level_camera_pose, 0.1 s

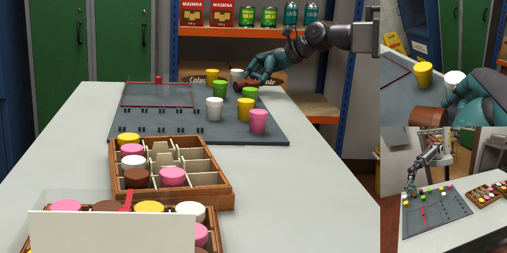R 179 322 1323, -59 76 -27, -43 0 90, 28, tips 15 14 122, 15 79 123, 6 37 87, -9 31 79, -18 32 70. Base. Camera 1240, 1 33 94, 100 -3 0
R545580581441576473457500590028t500500500i500500500m500500500r500500500l500500500 B500500500

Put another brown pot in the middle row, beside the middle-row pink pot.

R545581581441576473457500590015t500510500i499489500r500500499l501500500
